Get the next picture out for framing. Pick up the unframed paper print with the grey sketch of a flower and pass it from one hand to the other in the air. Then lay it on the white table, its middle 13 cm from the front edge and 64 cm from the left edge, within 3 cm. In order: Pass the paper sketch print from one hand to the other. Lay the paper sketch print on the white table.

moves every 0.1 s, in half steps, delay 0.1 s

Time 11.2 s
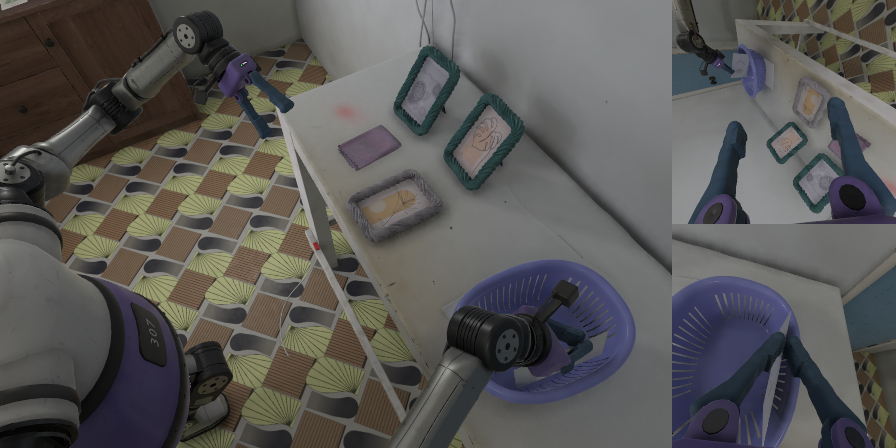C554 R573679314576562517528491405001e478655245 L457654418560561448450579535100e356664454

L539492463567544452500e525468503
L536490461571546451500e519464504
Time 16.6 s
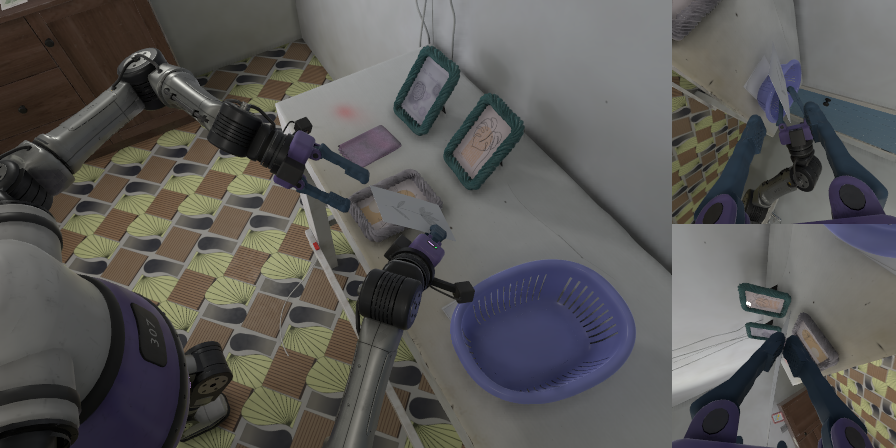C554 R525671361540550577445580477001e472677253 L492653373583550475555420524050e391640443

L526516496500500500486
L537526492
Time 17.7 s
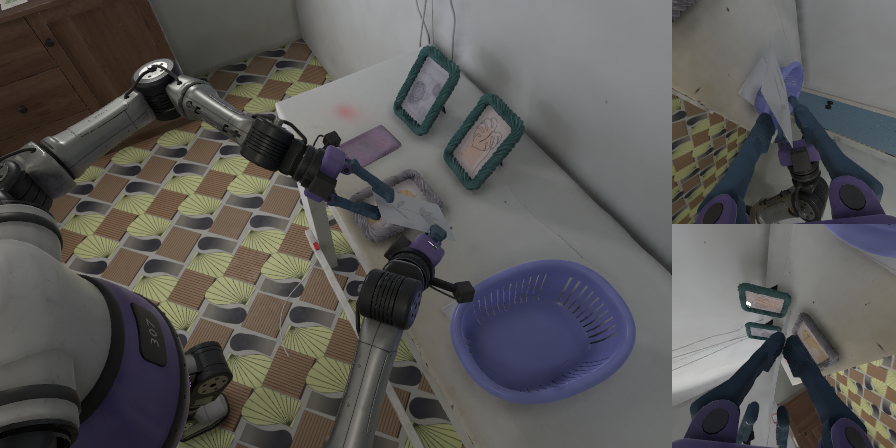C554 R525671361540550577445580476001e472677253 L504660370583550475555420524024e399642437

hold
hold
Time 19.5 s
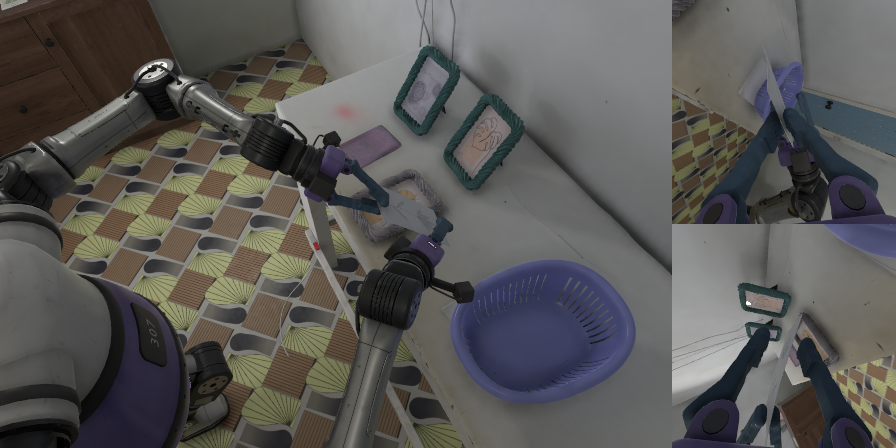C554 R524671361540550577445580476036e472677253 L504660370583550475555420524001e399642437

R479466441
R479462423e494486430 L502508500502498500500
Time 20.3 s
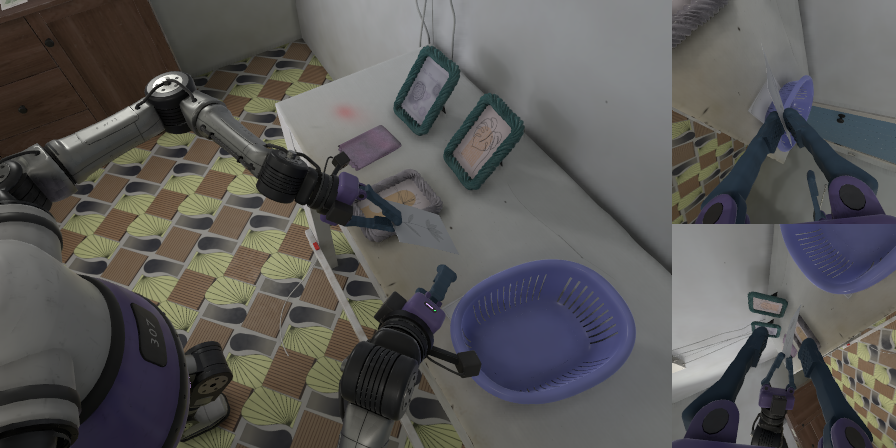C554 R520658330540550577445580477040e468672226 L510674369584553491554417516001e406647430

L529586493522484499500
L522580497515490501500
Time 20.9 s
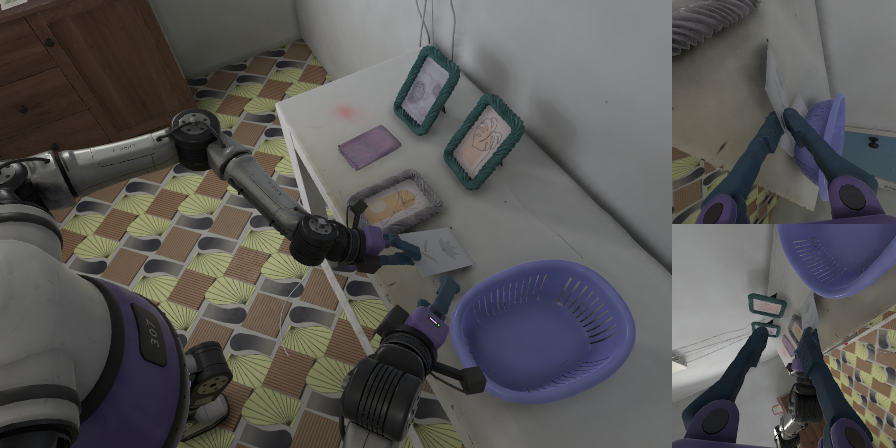C554 R520657326540550577445580476040e467671223 L518703368584553512552415507001e414661415

L500546502
L500532500
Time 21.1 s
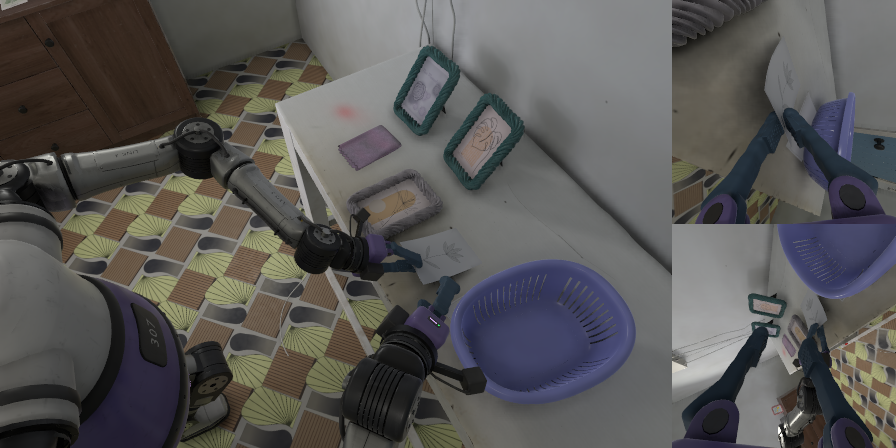C554 R520657326540550577445580476040e467671223 L519708368584553512552415507001e414663414

L500524500
L500510500500500502517
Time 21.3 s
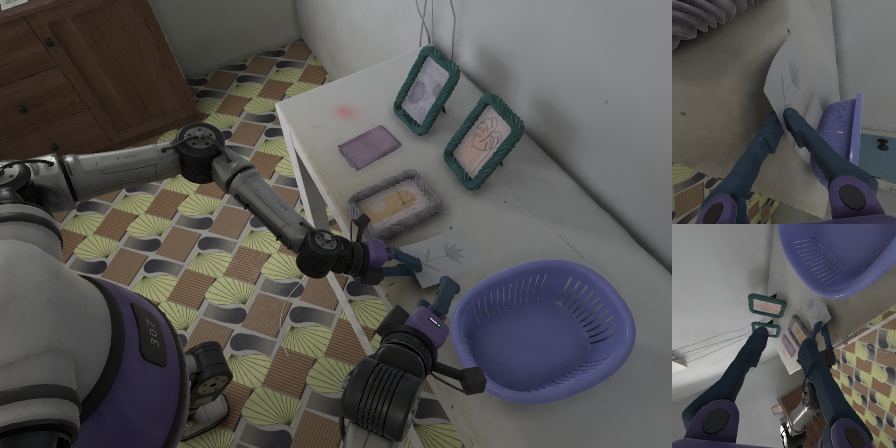C554 R520657326540550577445580476040e467671223 L519712368584553512552415507001e414665413

L502494500499500506500
L504482499498500511540
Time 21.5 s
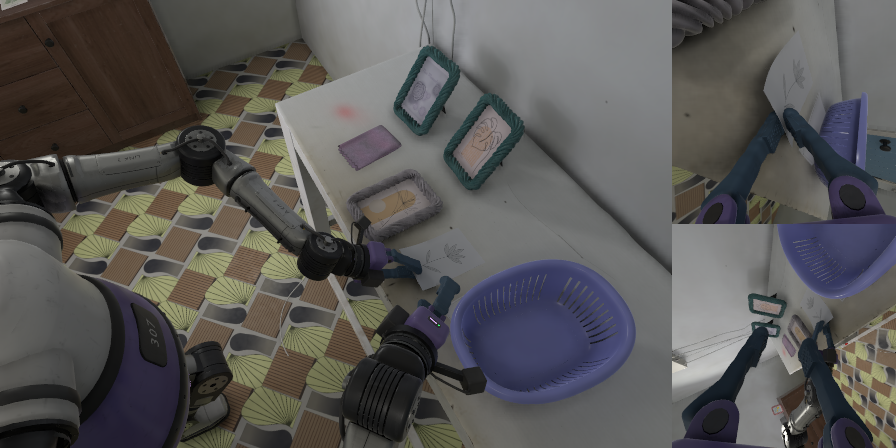C554 R520657326540550577445580476040e467671223 L519713368584553512553415507001e414666413

L502480502497500515539
L505480503498500519540
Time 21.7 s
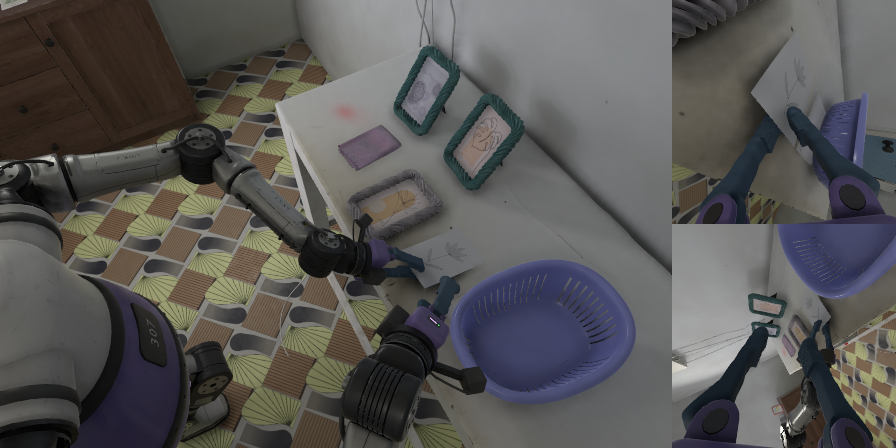C554 R520657326540550577445580476040e467671223 L519711368582557511556418508020e415663413

L504488501497500525526
L506492501496500528536e516466480
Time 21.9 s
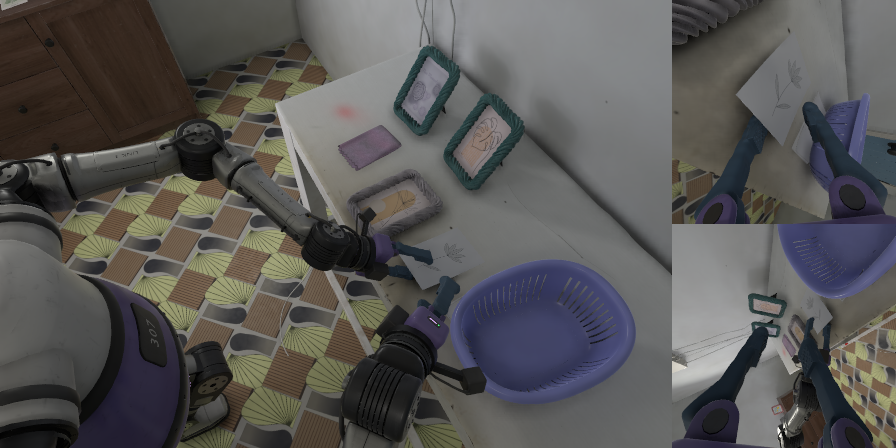C554 R520657326540550577445580476040e467671223 L520708368578562511561421509056e416660412

L510494500496500528500
L508498500497500525520
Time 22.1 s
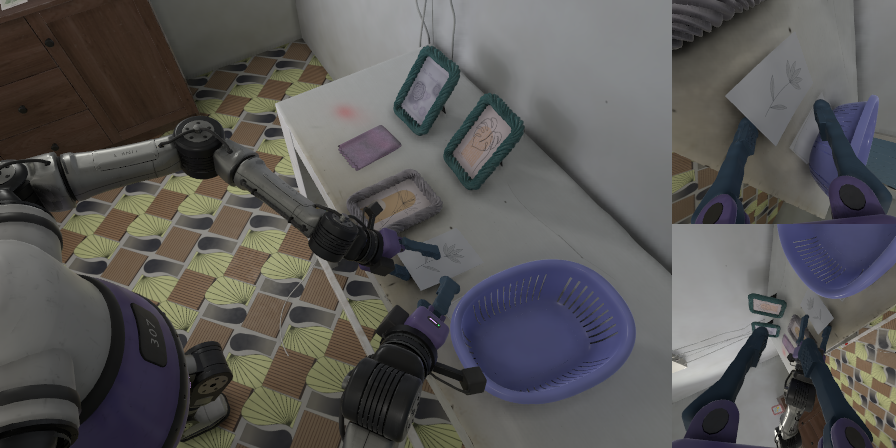C554 R520657326540550577445580476040e467671223 L521707368569571510571430510090e419655408

L504502499498500519500
L494502499499500513500
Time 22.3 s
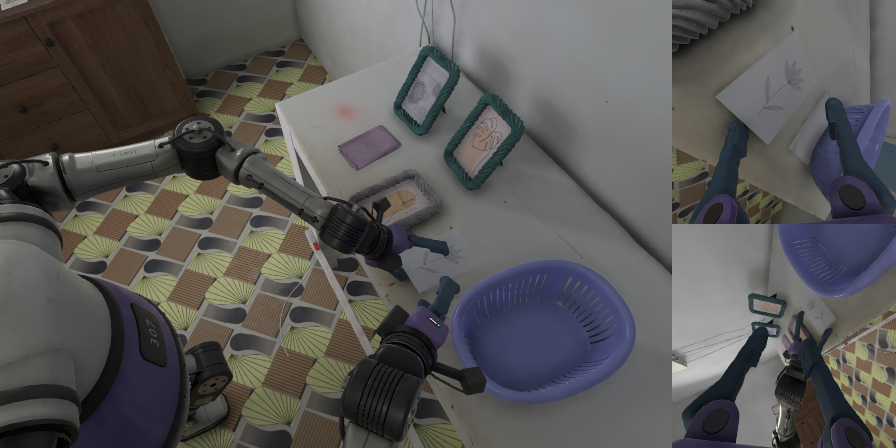C554 R520657326540550577445580476040e467671223 L522707368564576509576436511100e420654406

L485498499
L481492498500500498500
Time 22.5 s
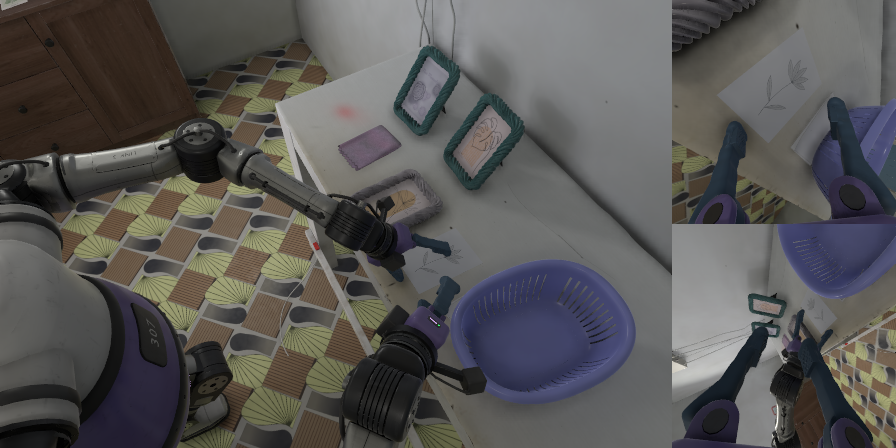C554 R520657326540550577445580476040e467671223 L521707368560580508579440511100e420654405

L481482498501500496500
L477464499502500491500
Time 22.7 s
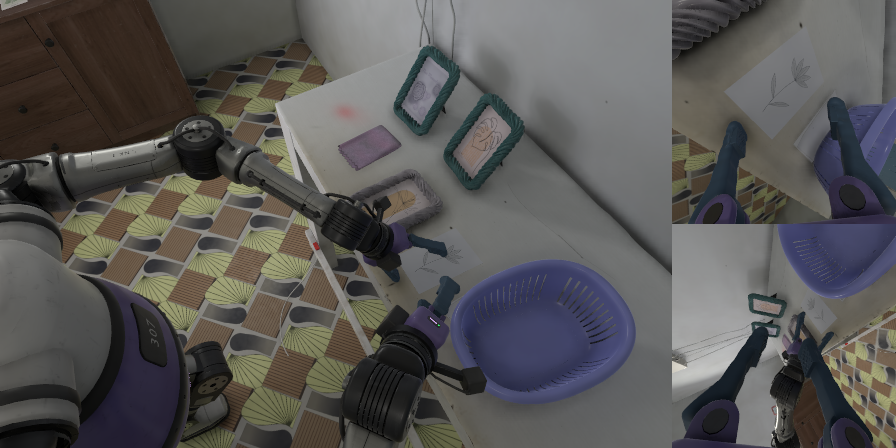C554 R520657326540550577445580476040e467671223 L519707368560580508579439511100e419654407

L464444496501500485500
L456434494502500483500
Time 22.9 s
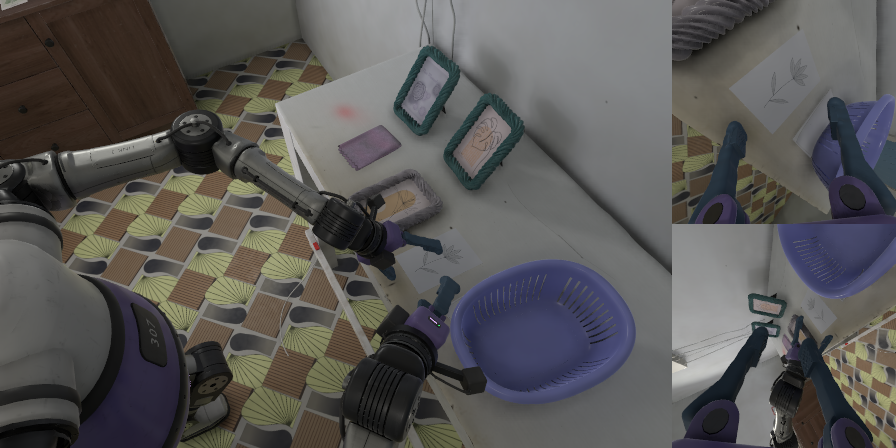C554 R521657326540550577445580476040e467671223 L517703368563578509577437510100e418652411

L454428494502500483500e479464544
L460440495501500485500
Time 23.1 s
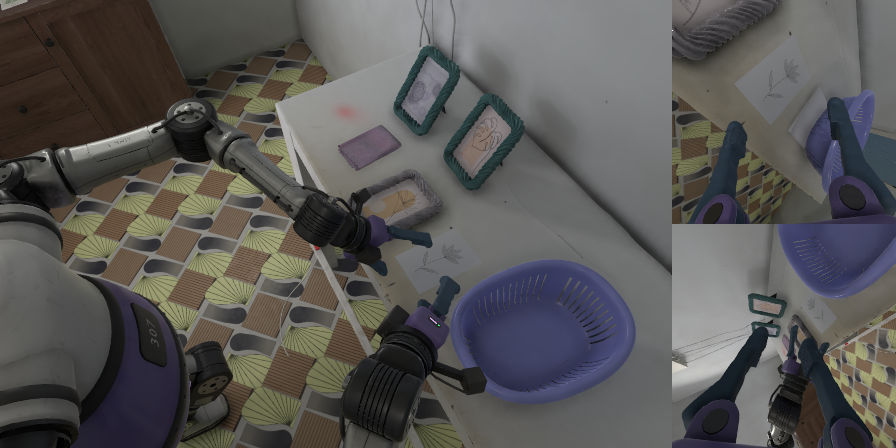C554 R520657326540550577445580476040e467671223 L512695367568573509572432510100e416649416

L473458498502500489500
L487476499
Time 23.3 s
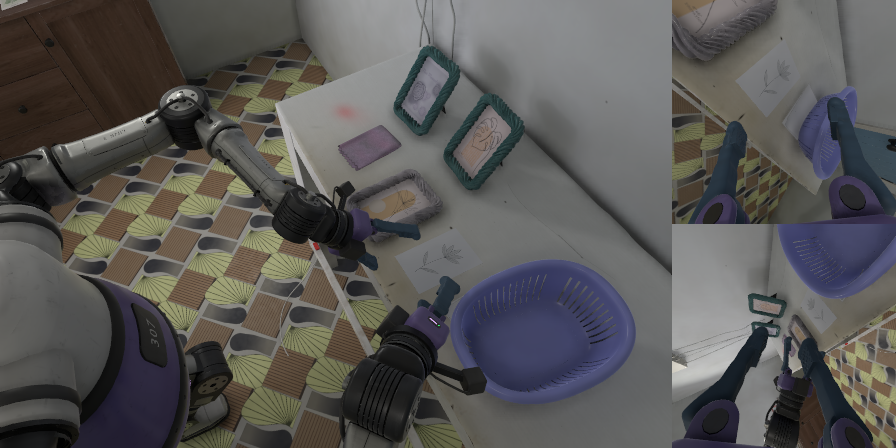C554 R520657326540550577445580476040e467672223 L507688366572569510568427509100e413646420

L496492499500500498500
hold
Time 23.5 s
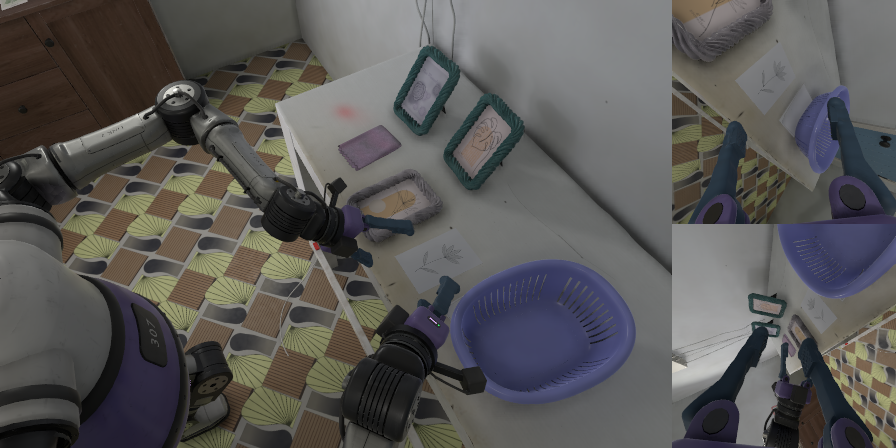C554 R520657326540550577445580476040e467672223 L505685366574567510566426509100e413645421

hold
hold
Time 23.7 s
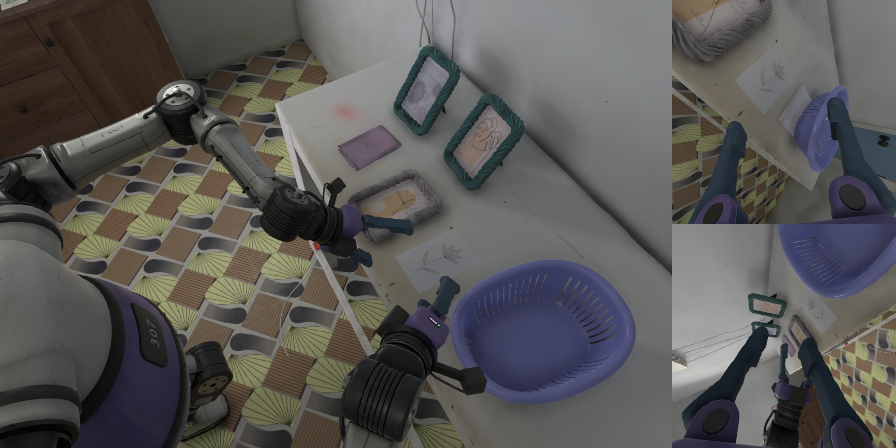C554 R520657326540550577445580476040e467672223 L505685366574567510566425509100e412645422

hold
hold
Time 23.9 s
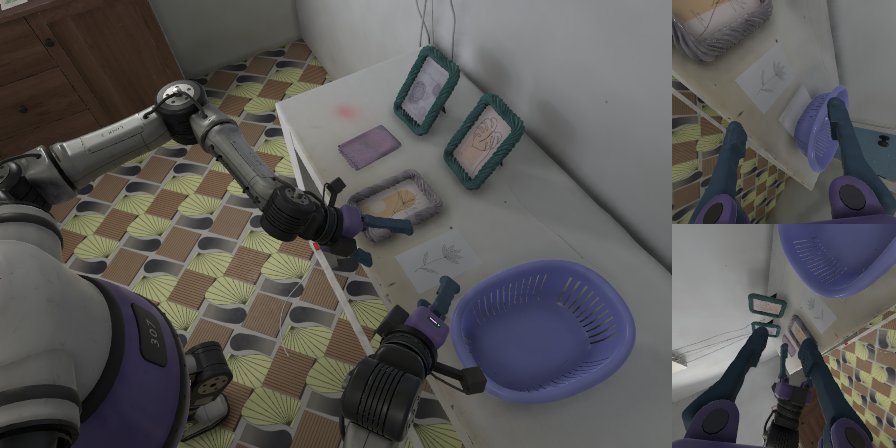C554 R520657326540550577445580476040e467672223 L505685366574567510566426509100e412645422

hold
hold
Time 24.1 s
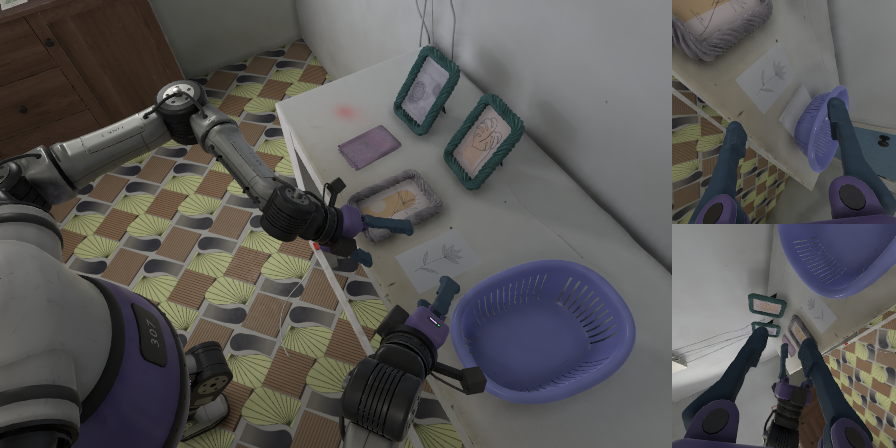C554 R520657326540550577445580476040e467672223 L505685366574567510566426509100e412645422

hold
hold
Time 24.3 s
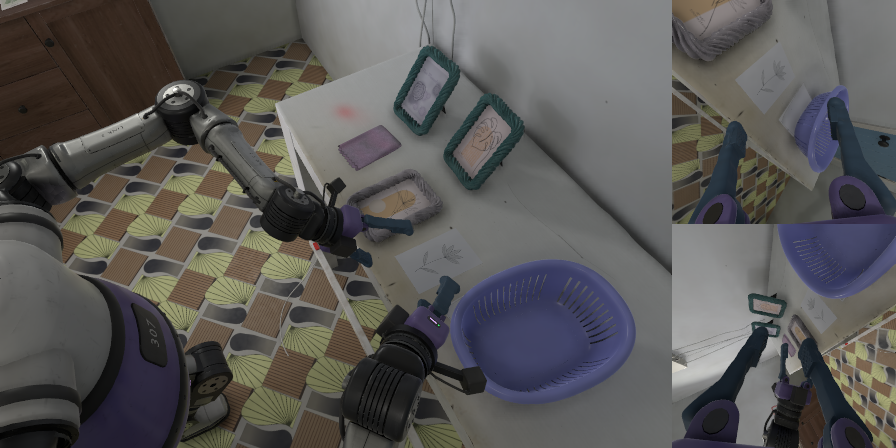C554 R520657326540550577445580476040e467672223 L505685366574567510566426509100e412645422

done
